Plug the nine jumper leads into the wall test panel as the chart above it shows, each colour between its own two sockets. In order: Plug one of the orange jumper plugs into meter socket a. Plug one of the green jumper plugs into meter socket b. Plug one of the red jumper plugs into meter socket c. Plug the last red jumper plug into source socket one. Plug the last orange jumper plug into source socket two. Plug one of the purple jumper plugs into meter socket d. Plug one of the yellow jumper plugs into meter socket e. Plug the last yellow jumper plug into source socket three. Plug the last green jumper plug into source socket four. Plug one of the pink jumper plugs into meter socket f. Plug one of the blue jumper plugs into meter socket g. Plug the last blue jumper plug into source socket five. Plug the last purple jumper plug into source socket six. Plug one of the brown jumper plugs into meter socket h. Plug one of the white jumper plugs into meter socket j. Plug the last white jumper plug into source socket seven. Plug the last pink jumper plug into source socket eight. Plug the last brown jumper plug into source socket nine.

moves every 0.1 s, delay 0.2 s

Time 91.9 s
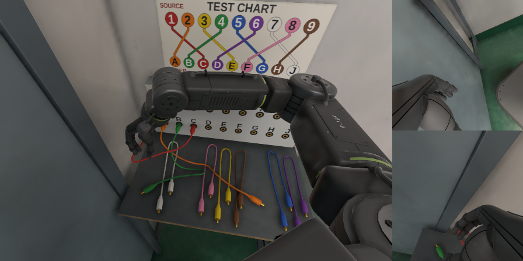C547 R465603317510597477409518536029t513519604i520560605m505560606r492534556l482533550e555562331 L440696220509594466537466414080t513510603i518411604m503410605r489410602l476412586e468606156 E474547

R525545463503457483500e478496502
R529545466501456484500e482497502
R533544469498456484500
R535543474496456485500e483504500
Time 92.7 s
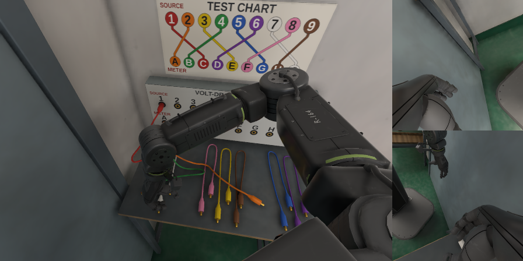C547 R483630299548587511426547452029t513519604i520560605m505560606r492534556l482533550e544562332 L440695220509594467537466414080t513510603i518411604m503410605r489410602l476412586e468606156 E474547

R530535506482458491500e484509498
R530535514480461492500e486509498
R530536523479464494500e486507498
R530537534483472496500e493509498
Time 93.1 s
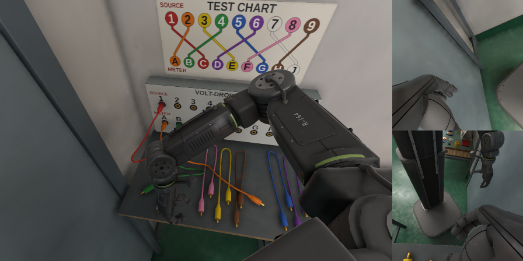C547 R492642299551584520461543418029t513519604i520560605m505560606r492534556l482533550e540564331 L440695220509594467537466414080t513510603i518411604m503410605r489410602l476412586e468606156 E474547

R528536545489483498500e501512498
R525531549e506513498
R520525547498497500500
R514517536
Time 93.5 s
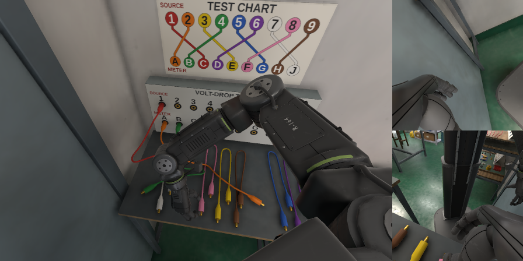C547 R501653310550585519488528405029t513519604i520560605m505560606r492534556l482533550e539568330 L441695220509594467537466414080t513510603i518411604m503410605r489410602l476412586e468606156 E474547

R508509522
hold
hold
R500500500
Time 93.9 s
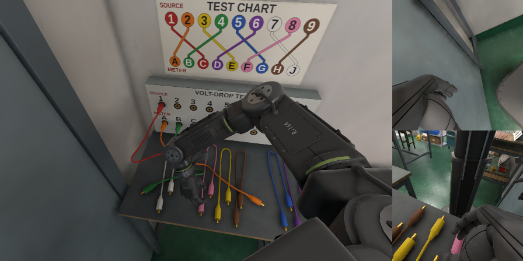C547 R505659320550585518489527404029t513519604i520560605m505560606r492534556l482533550e540570330 L440696220509594466537466414080t513510603i518411604m503410605r489410602l476412586e467606156 E474547

hold
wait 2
B500500499
B501499491
B503499477
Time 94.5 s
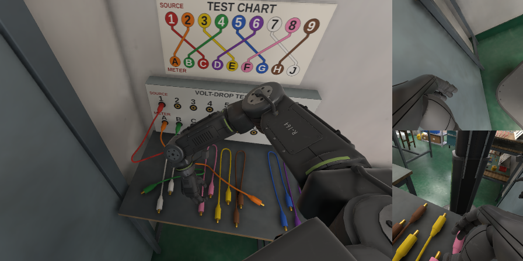C547 R505659321549585519489527404029t513519604i520560605m505560606r492534556l482533550e540570330 L440696220509594466537466414080t513510603i518411604m503410605r489410602l476412586e468606156 E474547

B506498461
B508496446
B509495436
B509495430
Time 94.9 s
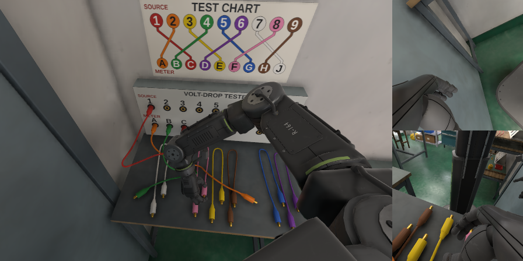C547 R505659321549585519489528404029t513519604i520560605m505560606r492534556l482533550e540570331 L441696220509594467537466414080t513510603i518411604m503410605r489410602l476412586e468606157 E474547

B510495429
B510495432
B508496440
B506497452
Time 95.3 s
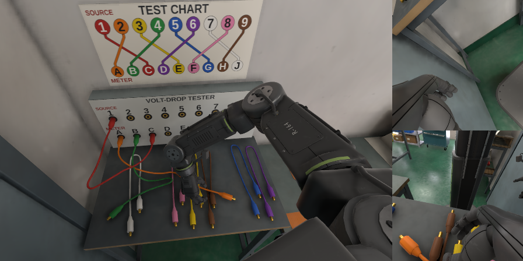C547 R505659321549585519489527404029t513519604i520560605m505560606r492534556l482533550e540570330 L440696220509594466537466414080t513510603i518411604m503410605r489410602l476412586e467606156 E474547

B505498467
B503499483
hold
hold
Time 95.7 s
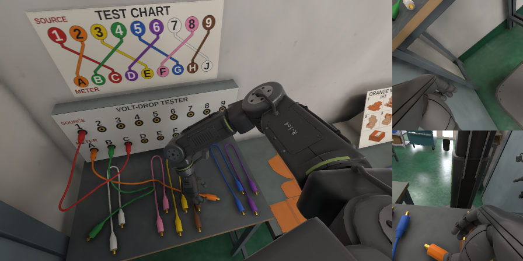C547 R505659321549585519489527404029t513519604i520560605m505560606r492534556l482533550e540570330 L440695220509594466537466414080t513510603i518411604m503410605r489410602l476412586e467606156 E474547

hold
hold
hold
R501509502496502502500
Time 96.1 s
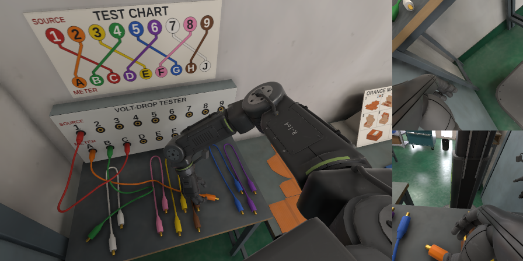C547 R505659321549585519489527404029t513519604i520560605m505560606r492534556l482533550e540570330 L441696220509594467537466414080t513510603i518411604m503410605r489410602l476412586e468606156 E474547

R503519505492503503500
R505528506490504504500
R508533507490504504500
R510531505493503503500
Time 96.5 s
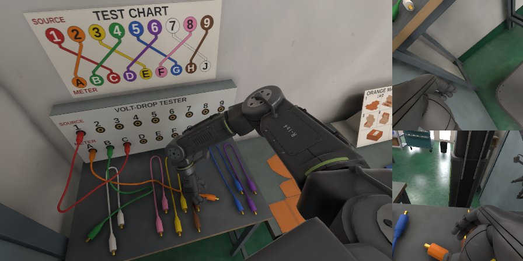C547 R506663322548587512486521403029t513519604i520560605m505560606r492534556l482533550e540574329 L440696220509594467537466414080t513510603i518411604m503410605r489410602l476412586e468606156 E474547

R511528503
R510521501498500501500
R508516500
hold
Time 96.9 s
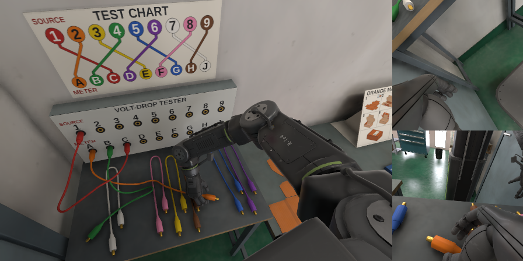C547 R509673323546589505483514402029t513519604i520560605m505560606r492534556l482533550e540582326 L440696220509594466537466414080t513510603i518411604m503410605r489410602l476412586e467606156 E474547

hold
R502503500
hold
Rm500502501
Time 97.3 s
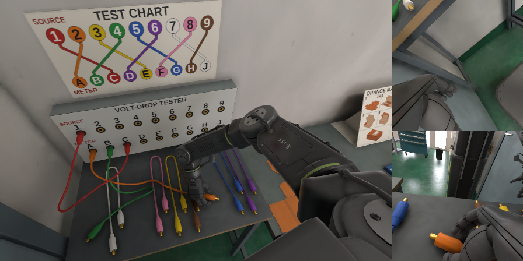C547 R510675324546589505484513402028t513519604i520560605m505559604r492534556l482533550e540583326 L441696220509594467537466414080t513510603i518411604m503410605r489410602l476412586e468606157 E474547

hold
Rt500502500i500498500m500500501
R502501501t500508500i500492500m500493501
Rt500503500i500497500m500499501
R502500501t500506498i500498499m500498500r500500499l500500499
Rt501512497i500495499m499496499r500500497l501500498
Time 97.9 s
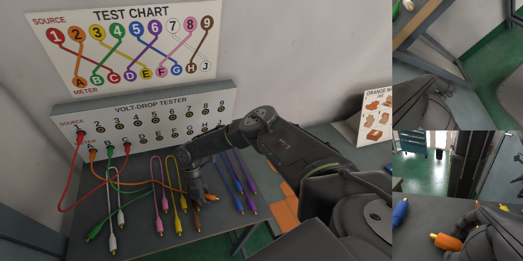C547 R510675324546589505484513402019t513523604i520555605m506555604r492534556l482533550e540583326 L441696220509594467537466414080t513510603i518411604m503410605r489410602l476412586e468606157 E474547

Rt501515496i499493498m499494499
Rt501512497l501500498
R500499499i499493498m500494498r500500498l501500498
R500497500r500500498
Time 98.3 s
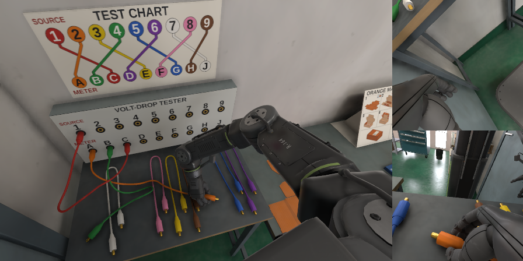C547 R510675324546589505484513402015t512527604i520555605m505554604r492534553l483533548e540583326 L440696220509594467537466414080t513510603i518411604m503410605r489410602l476412586e468606156 E474547

R500492500t501509498m500495499r500500498l500500498e501492503
R500486499t501507498i499495499m500496499r500500498l500500498e504487505
R501479499r500500498
R501475498m500497499r500500498l500500498
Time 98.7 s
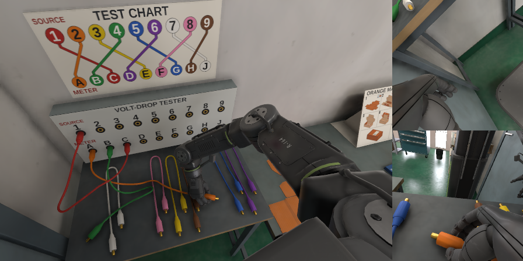C547 R510673324546589505484514402015t512526604i520554605m505554605r492534551l483533546e541582326 L440696220509594466537466414080t513510603i518411604m503410605r489410602l476412586e468606156 E474547

R501479499i500496499r500500498l500501498
R500487499
hold
Rt502508498r500501499l500501499
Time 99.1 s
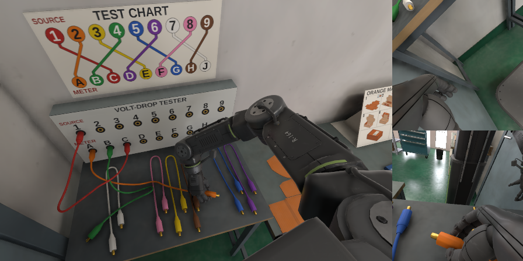C547 R510667324546589505484514402015t512526604i520554605m505554605r492534548l482534544e543577328 L440695220509594466537466414080t513510603i518411604m503410605r489410602l476412586e467606156 E474547

hold
hold
R490493502504505500500t502513496i499493498m500494498r499501500l500501500
R478485505508511501500t502516495i499492498m499493497
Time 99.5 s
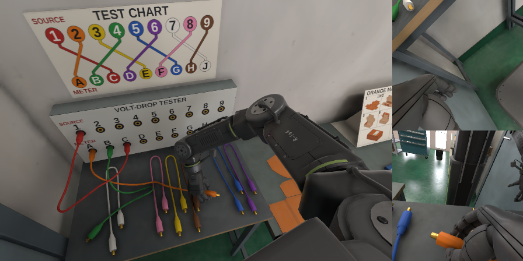C547 R510666324546589505484514402015t513526604i520554605m505554605r492535547l482534543e543577328 L440695220509594466537466414080t513510603i518411604m503410605r489410602l476412586e468606156 E474547

R463476509513519502500t502517494i499491497m499492497r499501499
R453470510516525503500e491477506
R448468511518530504500i498490497m500492497e491474506
R447468511518534505500t502518494i498490497m500491497e491472506
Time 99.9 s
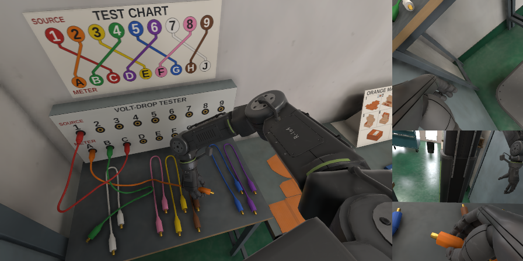C547 R501661326546589508469524408014t513527604i520554605m505553605r491536547l482535543e542573329 L440695220509594466537466414080t513510603i518411604m503410605r489410602l476412586e467606156 E474547

R450471510517536507500t503520492i498488496m500490496e495476505
R454474508516538508500t503523491i498487496m500489495
R460479506513539510500t504524490m500488495
R465483504511539511500
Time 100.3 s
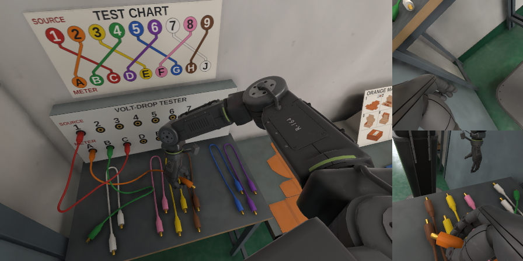C547 R485652329544589508437537431014t512527604i520554605m505553605r491536547l482535543e540565331 L441695220509594467537466414080t513510603i518411604m503410605r489410602l476412586e468606156 E474547

R471489502508539513500
R476494499506539514500e512488501
R483499497504539515500e515491501
R489504495502539516500e514491501
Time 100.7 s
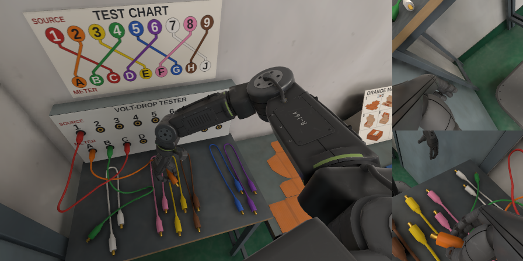C547 R475648331535594501412534467013t513528604i519554605m506553605r491536547l482535543e542561331 L441696220509594466537466414080t513510603i518411604m503410605r489410602l476412586e468606156 E474547

R494508493499538517500e519500500
R498509492496538519500e527510498
R500507492493536520500e537525494
R500504495491536520500
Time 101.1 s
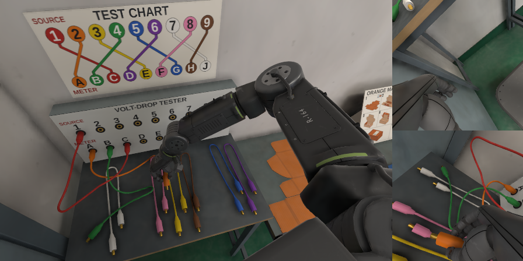C547 R471650329518598491402518506013t513528604i519554605m506553605r491536547l482535543e547560332 L441695220509594467537466414080t513510603i518411604m503410605r489410602l476412586e468606156 E474547

R499497500488535520500
R498491505486534521500
R497484511484533521500
R496478514483532521500
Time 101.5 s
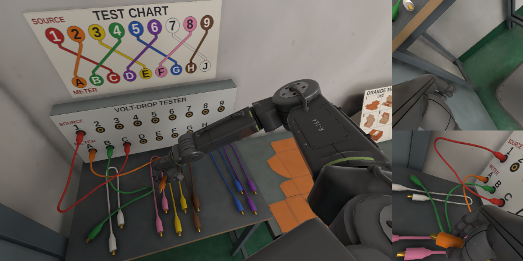C547 R469650328491597478409501541013t513528604i519554605m506553605r491536547l482535543e560571328 L440695220509594467537466414080t513510603i518411604m503410605r489410602l476412586e467606156 E474547

R494470519481531521500
R492464522479530520500
R490456527476528520500
R488451530475527520500m498488493
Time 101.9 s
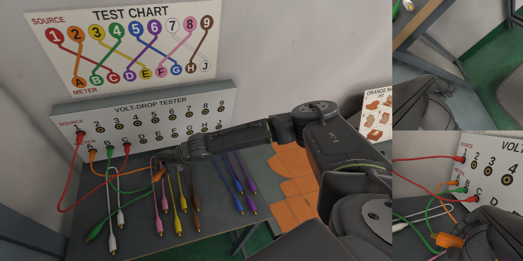C547 R466642333462587468428494569013t513528604i519554605m506553605r491536547l482535543e569578323 L440695220509594467537466414080t513510603i518411604m503410605r489410602l476412586e467606156 E474547

R486446533473526520500
R485444533472525519500e501494502
R483446530471523519500e497494503
R481451527470522518500
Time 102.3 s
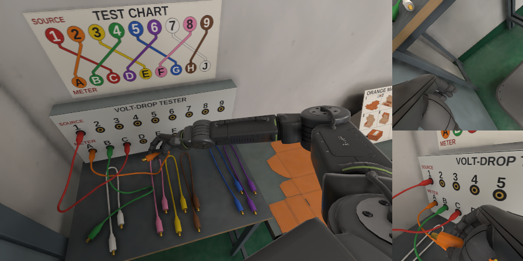C547 R462626342436566461451504587013t513527604i519554605m504552604r491536547l482535543e572578322 L440695220509594466537466414080t513510603i518411604m503410605r489410602l476412586e467606156 E474547

R479458522469521517500
R478466517468521516500
R478473512467520515500
R476480506467520515500
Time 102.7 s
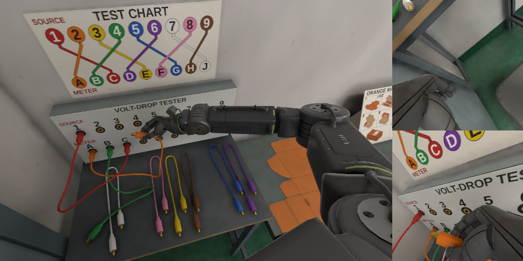C547 R455611350417539460469526591013t513527604i519554605m504552604r491536547l482535543e569578323 L440696220509594466537466414080t513510603i518411604m503410605r489410602l476412586e467606156 E474547

R476488501466520514500
R474494496466519514500
R473501491465519513500t502523490i499486495m501489495
R472507487465519513500
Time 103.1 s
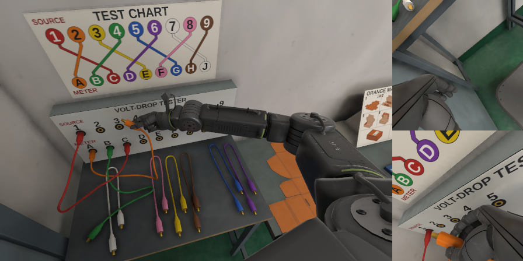C547 R447606352405513470481554582013t513527604i519554605m504552604r491536547l482535543e564587321 L440696220509594466537466414080t513510603i518411604m503410605r489410602l476412586e467606156 E474547

R471513483464519512500e470543479
R470517480464518511500e466548471
R471519479464518511500e460554460
R472520479464519510500e454558447
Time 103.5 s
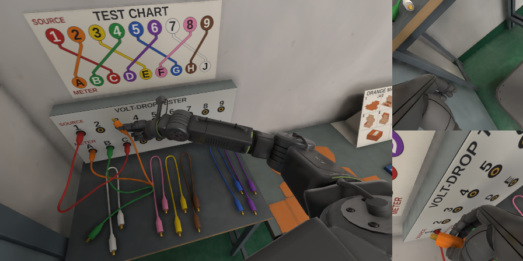C547 R438608348401492488486579559013t512527604i521553605m506553604r491536547l482535543e555599315 L440696220509594466537466414080t513510603i518411604m503410605r489410602l476412586e467606156 E474547

R474520482464519510500e448555438
R476519485464520509500e446546437
R477518488464520509500
R478518491464520509500t504525489
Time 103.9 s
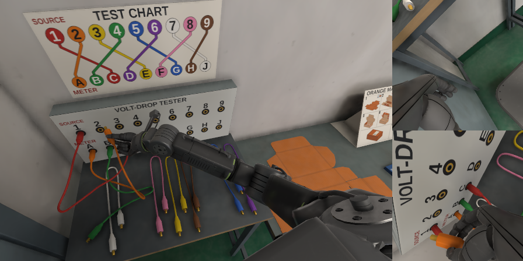C547 R429613344403481512485595528013t512527604i521553605m506553604r491536547l482535543e540616299 L441696220509594466537466414080t513510603i518411604m503410605r489410602l476412586e468606156 E474547

R479516495467518508500
R480516500471516507500e456506465
R480516508480511505500e463498481
R480517514e473492498
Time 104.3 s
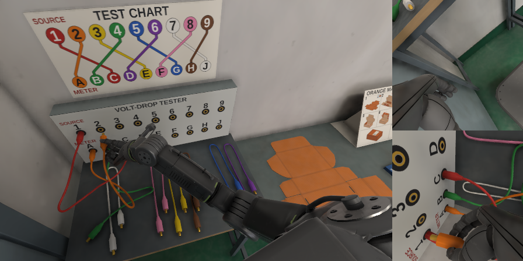C547 R423619343409482538479598496013t512528604i521553605m506553604r491536547l482535543e527621287 L441695220509594467537466414080t513510603i518411604m503410605r489410602l476412586e468606156 E474547

R485512513495503501500e485491508
R492507510
hold
Rt503522491i498488496m499489496
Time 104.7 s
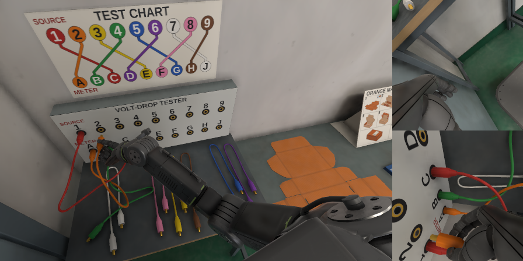C547 R418624347412484544476596488013t512528604i521553605m506553604r491536547l482535543e520619286 L441696220509594467537466414080t513510603i518411604m503410605r489410602l476412586e468606156 E474547

R501499499t503518494i498490497m499491497
hold
hold
R500499501500499502500
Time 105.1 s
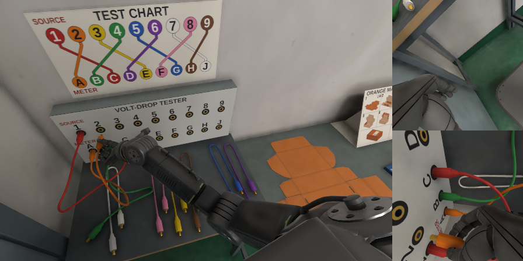C547 R417624347412484545476596488014t512527604i520553605m506553605r491536547l482535543e520619287 L441696220509594467537466414080t513510603i518411604m503410605r489410602l476412586e468606157 E474547

R500499503500497504500
R499500505499496507500e507497512
R499500506499495508500
R500500506499495508500
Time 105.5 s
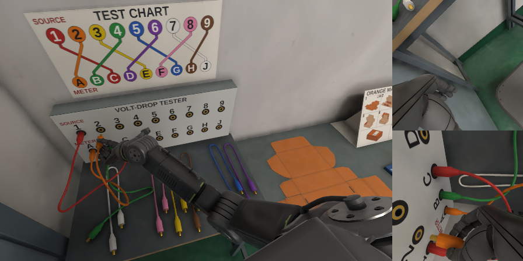C547 R417624348412481543473595487014t512527604i520553605m506553605r491536547l482535543e521619288 L441696220509594467537466414080t513510603i518411604m503410605r489410602l476412586e468606157 E474547

R500499505499496507500
hold
hold
hold
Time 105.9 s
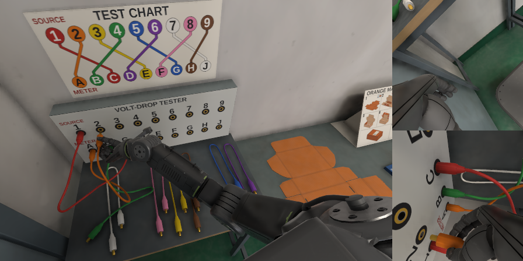C547 R417623350411475539467593484014t512527604i520553605m506553605r491536547l482535543e522617291 L441695220509594467537466414080t513510603i518411604m503410605r489410602l476412586e468606156 E474547

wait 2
R500500503
R499500507501501500500
R499500509
R499500508
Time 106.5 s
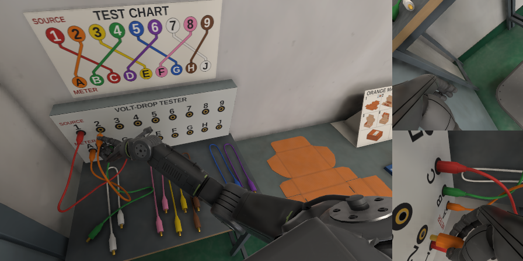C547 R416623350411474539466593484014t512527604i520553605m506553605r491536547l482535543e522617292 L441695220509594467537466414080t513510603i518411604m503410605r489410602l476412586e468606156 E474547

R499499507
R499499506
R499499507
R499499507
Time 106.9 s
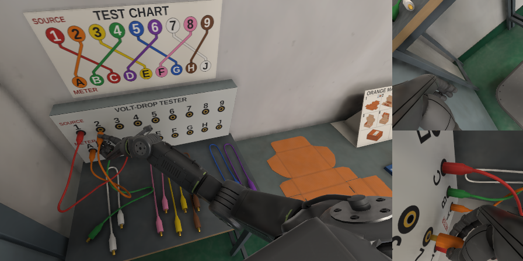C547 R416624353412474539466593485014t512527604i520553605m506553605r491536547l482535543e521616293 L441695220509594467537466414080t513510603i518411604m503410605r489410602l476412586e468606156 E474547

hold
hold
Rt504521492i498488496m499489496
Rt504524490i498487495m499488495
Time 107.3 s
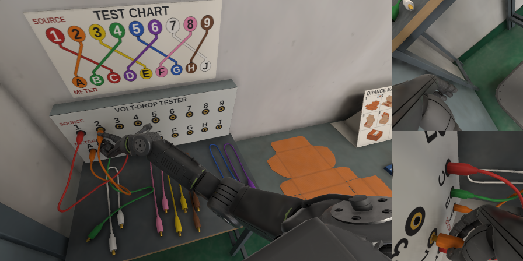C547 R415624355412474539466593485013t511527604i520553605m506553605r491536547l482535543e520615295 L441695220509594467537466414080t513510603i518411604m503410605r489410602l476412586e468606157 E474547

Rt504526489i498486495m499487494
hold
R500499502t505530486i497484494m499485493
R500498505t507536480i496480492m498482491
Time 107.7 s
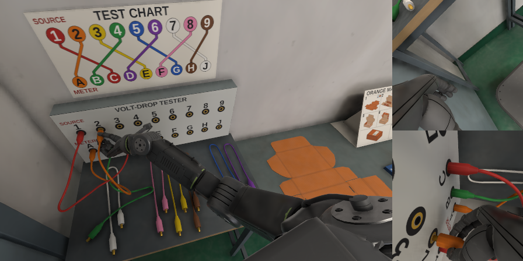C547 R415624355412474539466593485013t511528604i521553605m506553605r491536547l482535543e520615295 L441695220509594467537466414080t513510603i518411604m503410605r489410602l476412586e468606157 E474547

R499498509t507537478m498481490
R498498512i497479491
R497498514t508536479
R497498515
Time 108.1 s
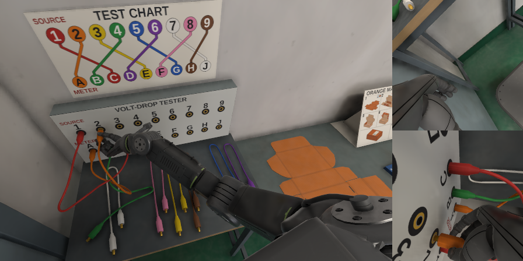C547 R415624356412474539466593485012t510529604i520553605m504553605r491536547l482535543e519614296 L440695220509594467537466414080t513510603i518411604m503410605r489410602l476412586e468606157 E474547

R498497517t508534482i491483494m497482492
R499497519t508531485i491486495m497484493
R498496519t508528488i493487496m496486495
Rt509525490
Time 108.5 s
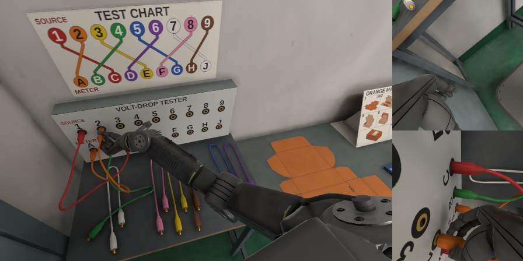C547 R414624359411475539467593484010t507529604i523551605m509553605r491536547l482535543e518612299 L441696221509594467537466414080t513510603i518411604m503410605r489410602l476412586e468606158 E474547

R497497513t509524491i497486496m497486495
R499498505t510522492i497486496m500487495
R501498500t510521493i498487496
R502498496t510520493i498487496m501488495
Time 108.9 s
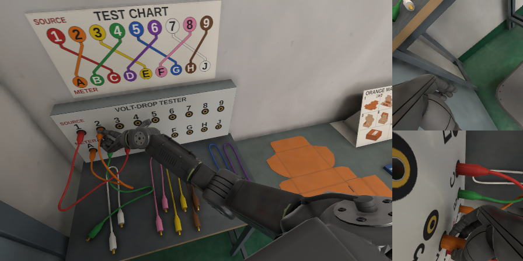C547 R414624360411475539467593484012t504529603i520553606m504553606r491536547l482535543e517611299 L440695221509594467537466414080t513510603i518411604m503410605r489410602l476412586e467606158 E474547

R503498493t509519493i498488496
Rt508518494i498489496m500489495
R503499494
Rt506513497i498491498m499492497
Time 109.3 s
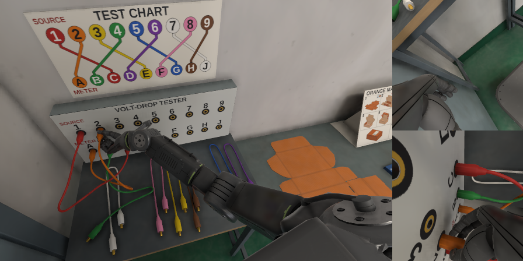C547 R415623358412475539467593485012t507528604i521553606m506553606r491536547l482535543e519613296 L441695220509594466537466414080t513510603i518411604m503410605r489410602l476412586e468606156 E474547

Rt506515495i497491497m499491496
Rt506517495i497490497m499490496
R502499497i497489496
Ri498489497
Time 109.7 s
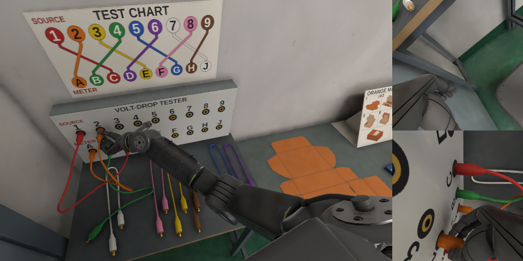C547 R415623357412474540466593485013t509527605i521553606m506553606r491536547l482535543e519613295 L441695220509594466537466414080t513510603i518411604m503410605r489410602l476412586e468606156 E474547

Rt504511497i498494498m499495497r500500501l500500501
Rt504500499i499501499m499502498r501499505l500499502
Rt503492500i500506499m500507499r501497506l501498506
Rt503491499i499506499m500507499r500499506l500498504
Rt502492500i499506500m500506500l500499503
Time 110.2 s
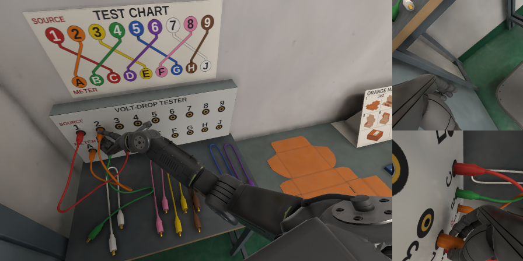C547 R415623357412474539466593485016t510526605i520555606m505554605r492535550l482535544e519613295 L441695220509594466537466414080t513510603i518411604m503410605r489410602l476412586e468606156 E474547

Rt501496500i499503500m500502500r500500503l500500503
Rt500499500i500501500
R502499499i500499500r500500501
R508498499e509502502
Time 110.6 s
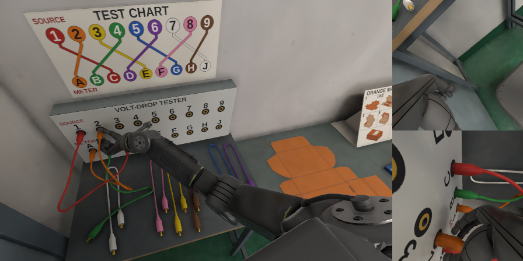C547 R415623357412474539466593485031t513518604i519561605m505561605r492534555l482533549e519614296 L441695220509594467537466414080t513510603i518411604m503410605r489410602l476412586e468606156 E474547

R517495499
R526483499
R531469500502498500500
R531452502509491497500
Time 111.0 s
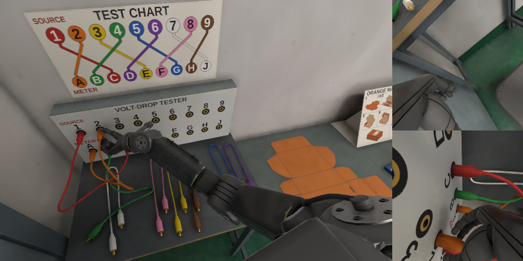C547 R418623357412474539466593485030t513518604i520560605m505561605r492534555l482533550e523615296 L441695220509594467537466414080t513510603i518411604m503410605r489410602l476412586e468606156 E474547

R530439504518482493500m499491498
R527427504525475490500m499488498
R524423505529471490500m500497500
R524424505531468491500
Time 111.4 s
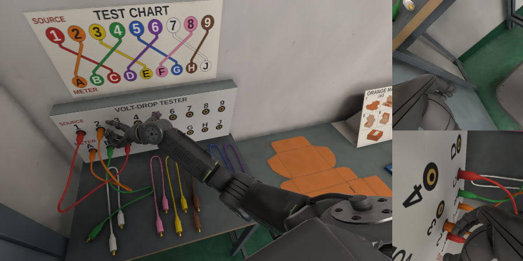C547 R426609357407475528472596492030t513518604i520560605m505561605r492534555l482533550e531612303 L441695220509594467537466414080t513510603i518411604m503410605r489410602l476412586e468606156 E474547

R525429503532467493500m500501500
R529442499532466495500m500501500
R533456495532466497500e522462529
R538475491532466499500e530468523
